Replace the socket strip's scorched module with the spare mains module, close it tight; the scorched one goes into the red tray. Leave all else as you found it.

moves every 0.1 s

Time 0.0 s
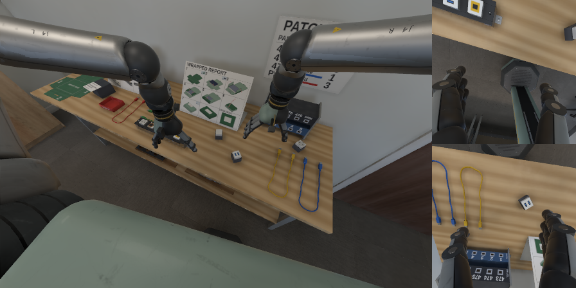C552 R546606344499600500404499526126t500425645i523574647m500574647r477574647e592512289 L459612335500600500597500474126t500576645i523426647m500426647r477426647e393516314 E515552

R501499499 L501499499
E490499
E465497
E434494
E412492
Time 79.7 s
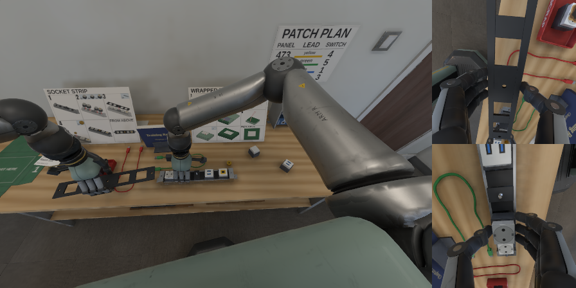C550 R462644331488599501504502400036t500472645i523527646m500526647r477526647e538541332 L395627311500600500480500598053t500536645i523465647m500466647r477466647e360531252 E488550

R502504499
R504501500
R505500499
R502501499501500497500
R499503499501500493500
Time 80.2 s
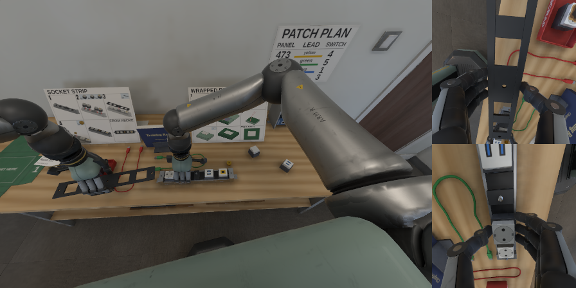C550 R462646331491600502504502400036t500472645i523527646m500526647r477526646e536542332 L395627311500600500480500598053t500536645i523465647m500466647r477466647e359531252 E488550

R498505499501500491500
R498506499500500492500
R499506499500500496500t500518494i500490497r500490498
R501505499
R502504499
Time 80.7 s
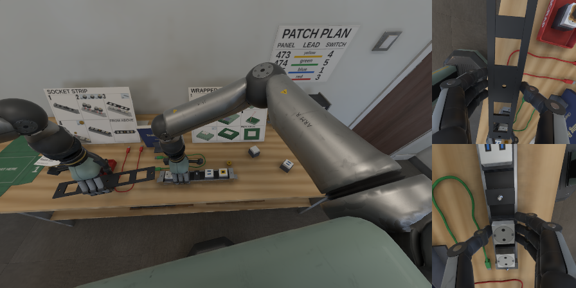C550 R462649331500600502504502400036t500472645i523526646m500526647r477526647e527543330 L395627311500600500480500598053t500536645i523465647m500466647r477466647e360531252 E488550

R501502499
R501502499
hold
hold
Rt500515496i500492498m500492498r500493498
Rt500505499i500497500m500497500r500497500
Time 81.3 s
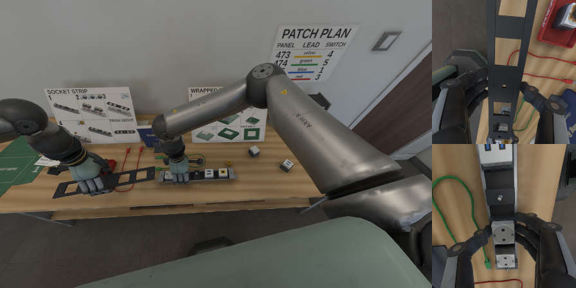C550 R462649331500600502504502400037t500472645i523526646m500526646r477526646e527544330 L395627311500600500480500598053t500536645i523465647m500466647r477466647e359531253 E488550

Rt500499500i500501500m500501500r500501500
hold
Ri500501500m500501500r500501500
Rt500500499i500501500m500502501r500502501
Rt500498500i500503500m500504501r500504501
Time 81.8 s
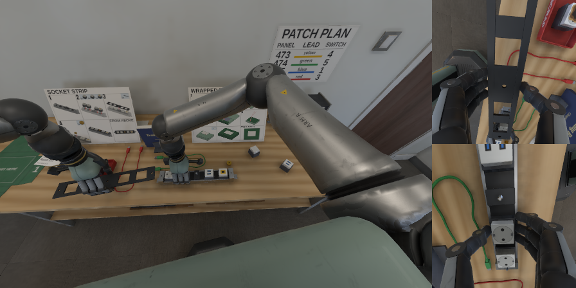C550 R462649331500600502504502400040t500469645i523528646m500527646r477526646e527544330 L395627311500600500480500598053t500536645i523465647m500466647r477466647e359531252 E488550

Rt500494500i500506500m500509501r500509501
Rt500494500m500510500r500510500
Rt500496500m500505500r500506500
Rt500499500m500501500r500501500
Rm500499500r500499500
hold
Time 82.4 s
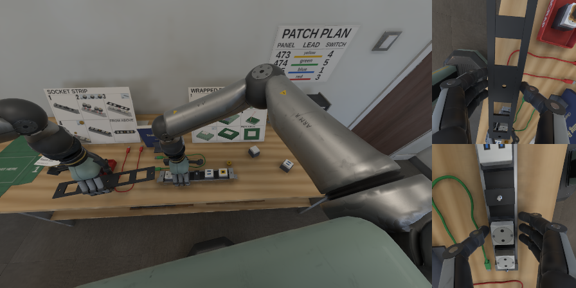C550 R462650331500600502504502400053t500464645i523533646m500535647r477534647e527544330 L395627311500600500480500598053t500536645i523465647m500466647r477466647e360531252 E488550

hold
L502499499
L509499499
R501498500 L520499500
R501493500 L536500501
R502485500 L549500501500501500500
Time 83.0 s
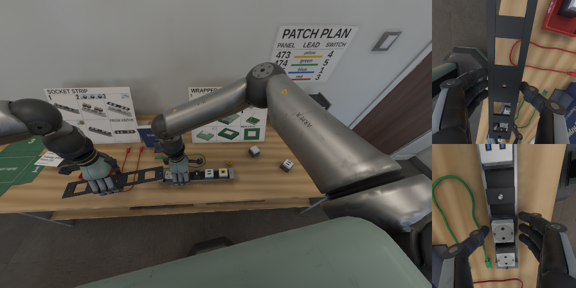C550 R462648331500600502504502400052t500464645i523533646m500534647r477534647e528543330 L406627312500600500480500598053t500536645i523465647m500466647r477466647e362530257 E488550

R503474500499498500500 L558500502e522491539
R507466501499495500500 L560500502500501500500e527490542
R519469506499483500500 L563501502e531492543
R536479512499470499500 L564500502500502499500e535495543
R547489518500461498500 L563500504e539497542
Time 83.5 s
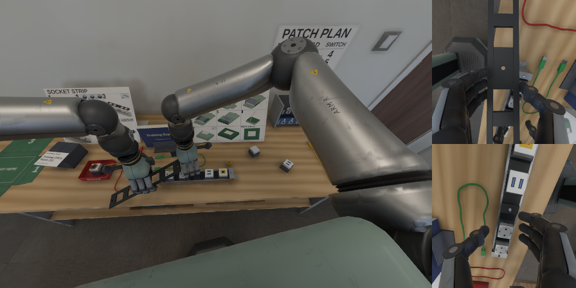C550 R473634335499600500536501407052t500464645i523533646m500534647r477534647e539532331 L437628313500600500482500598053t500534644i523468646m500463647r477470646e377526279 E488550

R553497520500457498500 L560502507500502500500t500490498i500503500m500508499r500503499e542500541
R555499520500456499500 L557507513500504499500t500496500m500508499e546504539
R554499519499457499500 L553509520500505499500t500498500i500498500m500508499r500499500
R553499519500456499500 L547511523500506499500t500499500i500498500m500507499r500498500
R551499518500458500500 L540512524499506499500t500499500i500497501m500506500r500497501
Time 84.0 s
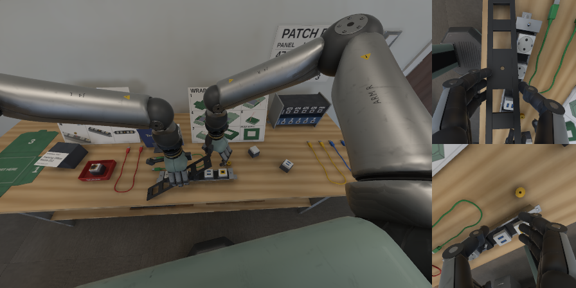C550 R499634345500600501590500456052t500464645i523533646m500534647r477534647e560524330 L463633321500600499489501599054t500535645i523470646m500462647r477470646e401528299 E488550

R543499514500464500500e535498495 L531510521499505499500t500499500
R534499511500471500500e530508497 L524507518500505499500i500498500m500505499
R523499508500480499500e521511499 L516505512501504499500t500497500i500501500m500508499r500501500
R513499505500489499500e511508500 L508503506t500494499i500503499m500511498r500502499
R505499501500495499500 L502501503t500489498i500506499m500514498r500505499
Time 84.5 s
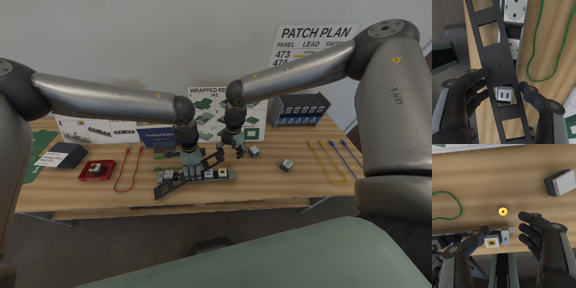C550 R515634351500600500600500501052t500464645i523533646m500534647r477534647e575525327 L475636329500600497496503600057t500536645i523467646m500460647r477467647e413532305 E488550

Lt500488498i500507499m500515498r500506499
L499499501t500490498i500504500m500514498r500507499
Lt500493498i500499500m500511498r500505499
R500499500 Lt500497499i500496501m500510499r500503499
R500499503 Lt500498500i500495501m500509499r500502500
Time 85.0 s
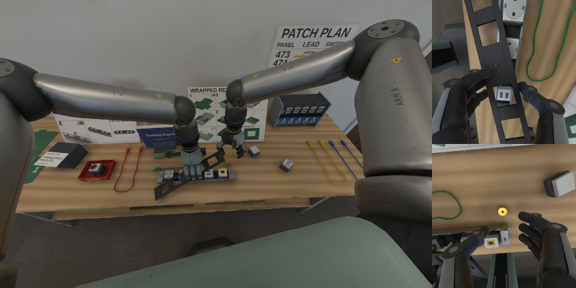C550 R516634351500600500600500503052t500464645i523533646m500534647r477534647e575525328 L475637329501600498496503600057t500534645i523470646m500459647r477466647e414532305 E488550

R500499506500499500500 Lt500499500i500495501
R500500511 Lt500496499i500499500m500513498r500504499
R503499515500499501500 Lt500493499i500503500m500514499r500506499
R514497513 Li500503499m500503500r500506499
R526495509e520505496 Lt500503500i500498500m500497501r500498500
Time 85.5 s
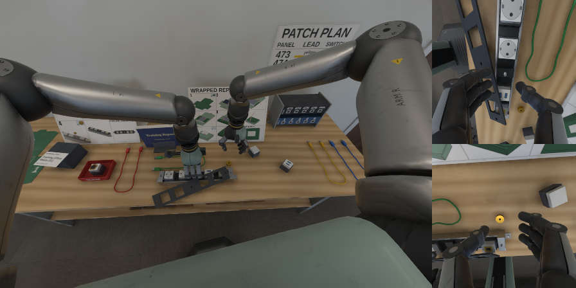C550 R520633357500600500600500504052t500464645i523533646m500534647r477534647e577526327 L475637329501600498496502600041t500530644i523470646m500471646r477471646e414532304 E488550

R536494504e532508492 Lt500505501
R538494500
R523495498
Lm500499500
hold
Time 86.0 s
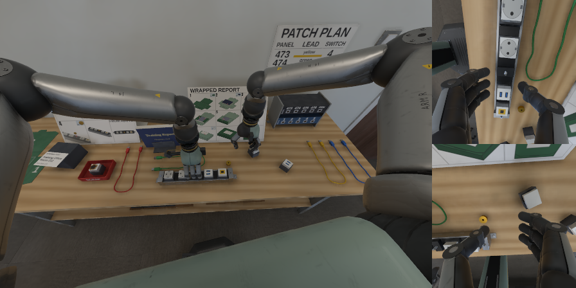C550 R531631358499600500600501504052t500464645i523533646m500534647r477534647e588527323 L475636329501600498496502600049t500535645i523467646m500467647r477467646e413532305 E488550

R498499499
R500499499
hold
E504501
E522507
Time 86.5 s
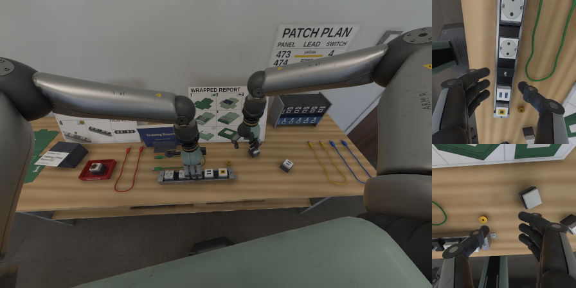C550 R533631358499600500600501503052t500464645i523533646m500534647r477534647e589527322 L476637330501600498497502600050t500535645i523467646m500467647r477467646e414532305 E488550

E551516
E586528
E616538
E634544
E639546
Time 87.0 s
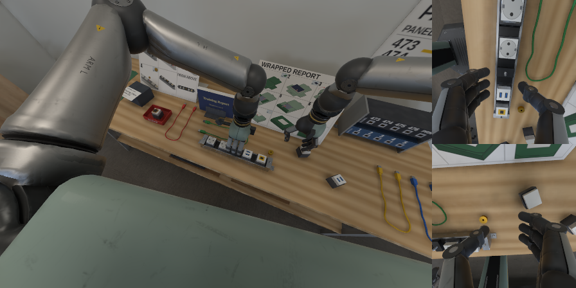C560 R591629326500600500588501453052t500464645i523533646m500534647r477534647e622524267 L527634330500600498547502588050t500535645i523467646m500467647r477467646e462529339 E518560

L499499499 E629543
E605535
E570523
hold
hold
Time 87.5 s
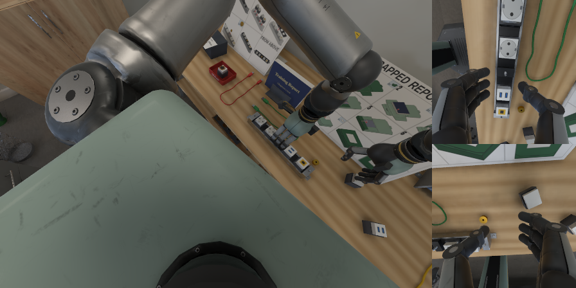C568 R622626278500600500559501419052t500464645i523533646m500534647r477534647e624522211 L566631309499600498581502559050t500535645i523467646m500467647r477467646e512527347 E545569

hold
hold
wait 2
L498499500
L493497502
L487494505
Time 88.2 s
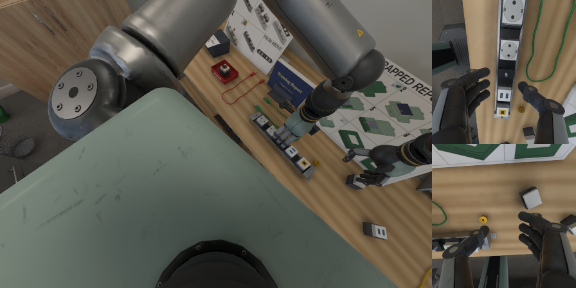C568 R622626277500600501558501418052t500464645i523533646m500534647r477534647e624522210 L565631309499600498582502558050t500535645i523467646m500467647r477467646e512526347 E545569

L477489508501500499500
L467486512
L459486515501500499500
L455487518
L451492520e454492519
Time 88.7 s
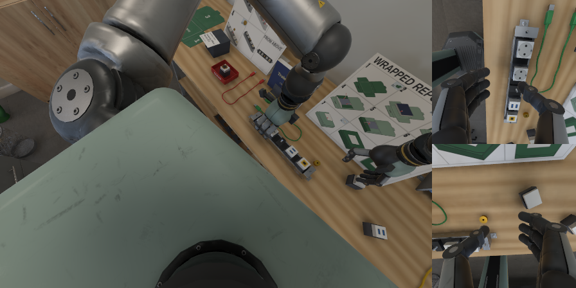C568 R622626277500600501558501418052t500464645i523533646m500534647r477534647e624522210 L546624317501600500582500558050t500535645i523467646m500467647r477467646e495522357 E545569

L448496523
L447499523
L445500524
L446500524
L446499523e437505504
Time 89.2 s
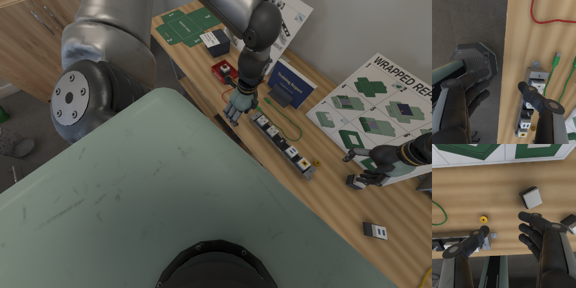C568 R622626277500600500558501418052t500464645i523533646m500534647r477534647e624522210 L521624329501600499582500558050t500535645i523467646m500467647r477467646e464523365 E545569

L447499523
L449499522
L456500519
L466500515
L477500509
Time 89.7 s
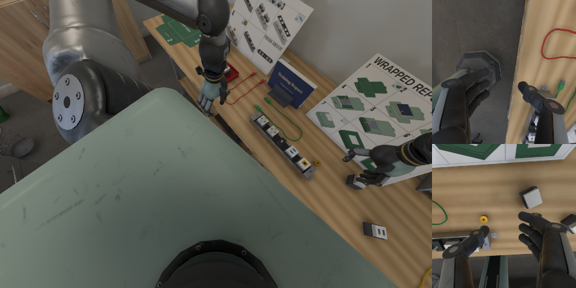C568 R622626277500600500558500418052t500464645i523533646m500534647r477534647e624522210 L495624340501600499582500558050t500535645i523467646m500467647r477467646e430530362 E545569

L487499505
L494499502
hold
hold
hold
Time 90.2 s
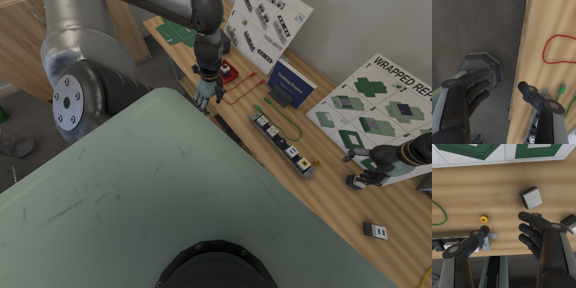C568 R622626277500600500558500418052t500464645i523533646m500534647r477534647e624522210 L493624342500600500582500558050t500535645i523467646m500467647r477467646e426532361 E545569

E492497
E468488
E435476
E402463
E381456
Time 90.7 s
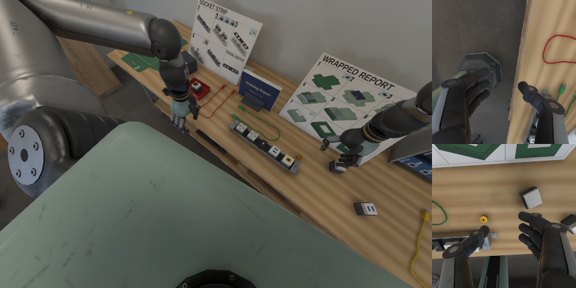C562 R606628309500600500579500438052t500464645i523533646m500534647r477534647e627524245 L463626334500600500562500579050t500535645i523467646m500467647r477467646e393534334 E528563

E376454
E389459
E417469
hold
hold
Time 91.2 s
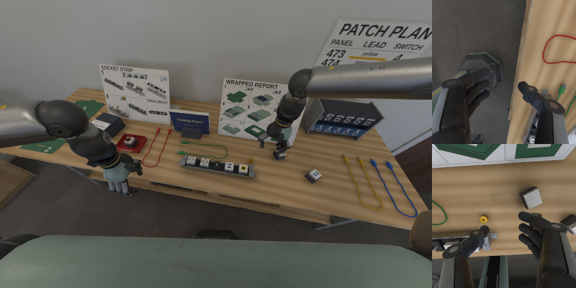C552 R559631348500600500598500482052t500464645i523533646m500534647r477534647e607527301 L421628304500600500518500598050t500535645i523467646m500467647r477467646e360537272 E501552

hold
hold
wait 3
B499500500
B492500500
B482500500
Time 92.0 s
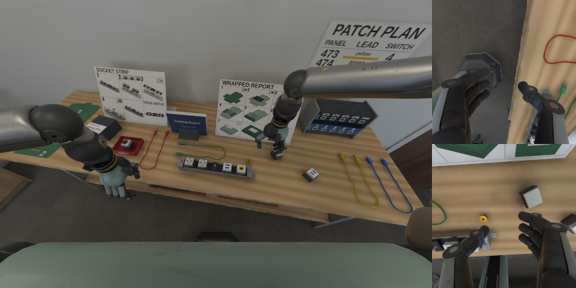C552 R558631348500600500599500483052t500464645i523533646m500534647r477534647e606526302 L420629303500600499517501599050t500535645i523467646m500467647r477467646e359537269 E500552

B472500500
B463500500
B454500500
B447500500
B440500500
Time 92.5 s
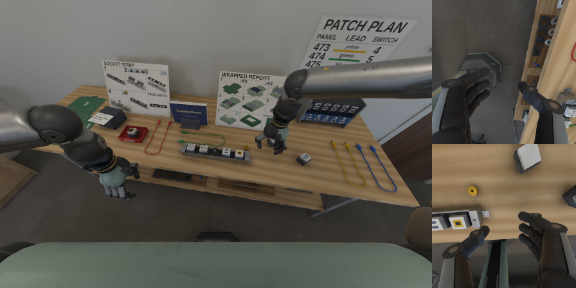C552 R558631348500600500599500483052t500464645i523533646m500534647r477534647e606526305 L420629302500600500517500599050t500535645i523467646m500467647r477467646e359537272 E500552

B436500500
B434500500
B433500500
B433500500
B433500500
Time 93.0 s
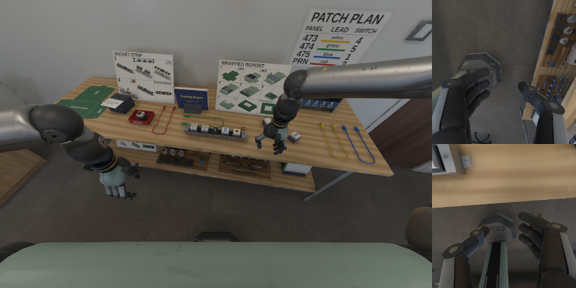C552 R558631349500600500599500483052t500464645i523533646m500534647r477534647e606527306 L420629303500600500517500599050t500535645i523467646m500467647r477467646e359537273 E500552

B438500500
B442500500
B449500500
B457500500
B466500500
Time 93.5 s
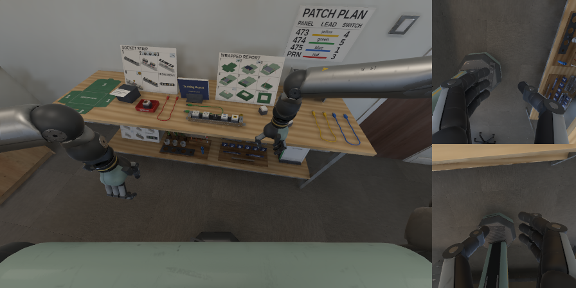C551 R558631350500600500599500483052t500464645i523533646m500534647r477534647e606527306 L420629304500600500517500599050t500535645i523467646m500467647r477467646e359537273 E500552

B476500500
B486500500
hold
hold
B500500500
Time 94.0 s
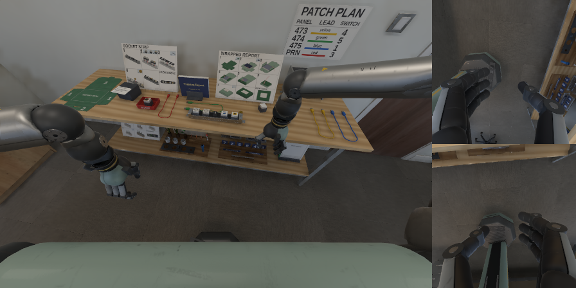C552 R558631349500600500599500483052t500464645i523533646m500534647r477534647e606527303 L420629304500600500517500599050t500535645i523467646m500467647r477467646e359537270 E500552

hold
hold
R501500497 L500501497
R501506499e499507501 L500506500e501506502
R500512500e498513501 L501511500e501512502
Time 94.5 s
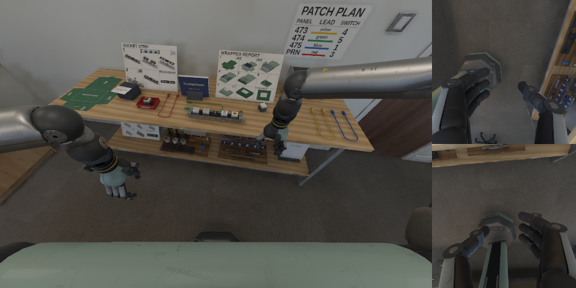C552 R558631349500600500599500483052t500464645i523533646m500534647r477534647e606526303 L420629303500600500517500599050t500535645i523467646m500467647r477467646e359536270 E500552

R500516500e498518501 L501515500e501516501
R500519499e499521501 L500519499e501520501
R501523499e499523502 L500523499e500522502
R501525499e499524503 L500525499e501522503
R500523499e499522502 L501522499e501520503
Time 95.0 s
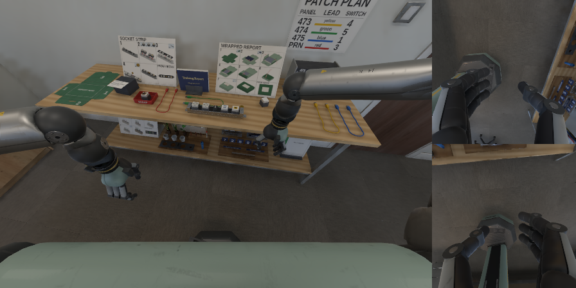C552 R558633349500600500599500483052t500464645i523533646m500534647r477534647e606527303 L420631303500600500517500599050t500535645i523467646m500467647r477467646e359536270 E500552

R500520499e499521501 L501520499e501520502
R500518499e499520501 L500519499e501520501
R501518499e499520501 L500518499e500519501
R501518499e499519501 L500517499e501518501
R500518500e499519501 L501517499e501518501
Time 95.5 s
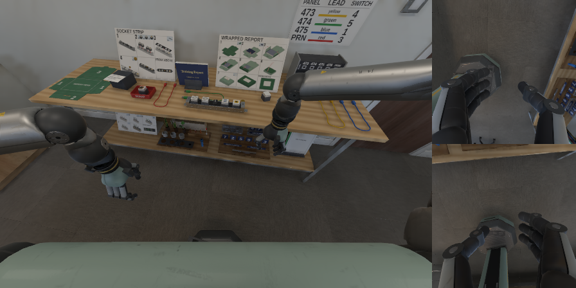C552 R558633349500600500599500483052t500464645i523533646m500534647r477534647e606527303 L420630303500600500517500599050t500535645i523467646m500467647r477467646e359537270 E500552

R500519500e498520501 L501519499e501519501
R500521499e499522501 L500521499e501522501
R501519499e499522500 L500520499e500521501
R501521499e499523501 L500522499e501522501
R500522499e499523501 L501522499e501522502
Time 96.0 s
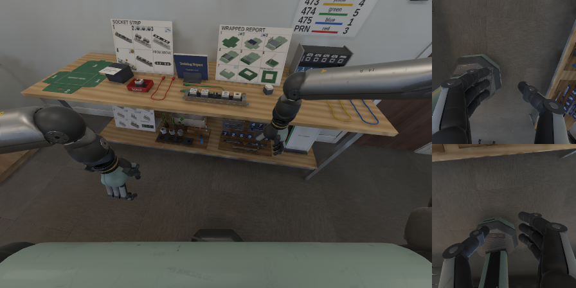C552 R558632349500600500599500483052t500464645i523533646m500534647r477534647e606527303 L420630303500600500517500599050t500535645i523467646m500467647r477467646e359537270 E500552

R500522499e499523501 L501521499e501522502
R500522499e499524501 L500522499e500523501
R501520499e499522501 L500520499e500522501
R501519499e499521501 L500519499e500520501
R500519499e499520501 L500519500e501519501
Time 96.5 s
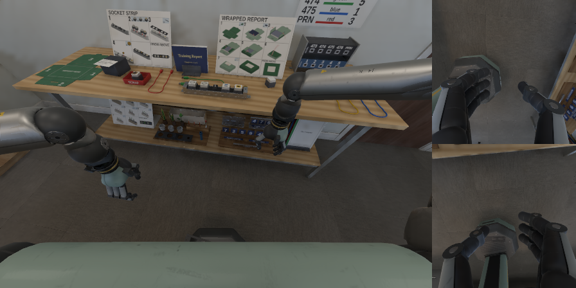C552 R558633349500600500599500483052t500464645i523533646m500534647r477534647e606527303 L420630303500600500517500599050t500535645i523467646m500467647r477467646e359536270 E500552

R500520499e499521501 L501520500e501520501
R500521500e499522501 L501521499e501521502
R500521499e499522501 L500520499e500521501
R500517499e499520500 L500517499e500520500
R501512499e500517499 L500512499e500517499
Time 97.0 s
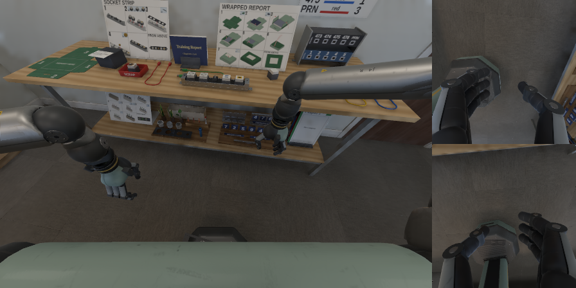C552 R557631349500600500599500483052t500464645i523533646m500534647r477534647e606526303 L420629303500600500517500599050t500535645i523467646m500467647r477467646e359536270 E500552

R501507499e500510500 L500507499e500510499
Le500505501
hold
hold
L501500499
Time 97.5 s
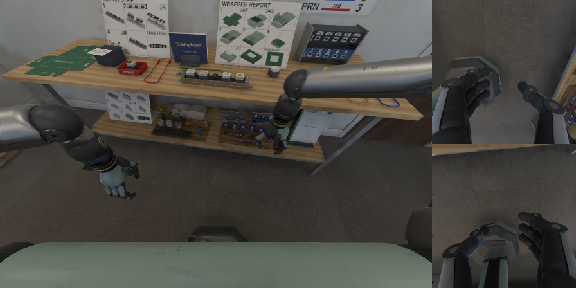C552 R558631349500600500599500483052t500464645i523533646m500534647r477534647e606527303 L420628303500600500517500599050t500535645i523467646m500467647r477467646e359537270 E500552

hold
L502501499500501500500t500502500i500498500m500498500r500498500
L505508497500505500500t500505500i500495500m500495500r500495500
L509518494500511500500
L517533491500520500500
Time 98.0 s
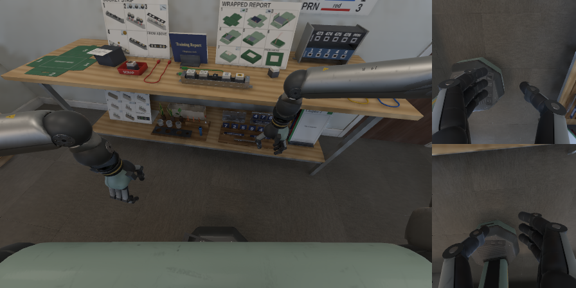C552 R558631349500600500599500483052t500464645i523533646m500534647r477534647e606527303 L422632302500600499525500597057t500538645i523463646m500463647r477464646e360538273 E500552

L524545488501527500500e518510537
L527552486501531500500e524515544
L528553485501533500500
L529553484501533500500
L530552483501533500500e529549533
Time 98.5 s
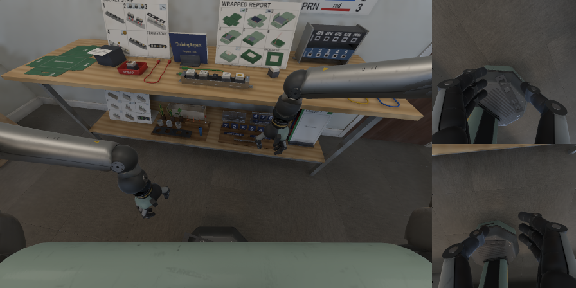C552 R558631349500600500599500483052t500464645i523533646m500534647r477534647e606527303 L437662294499600500577501564059t500539645i523462646m500462647r477462646e374548295 E500552

L532549481500533499500e528558522
L535548477500533499500e533554522
L537545475501532499500e540550520
R500499500 L539541473501531500500e541553514
L540538471500530500500
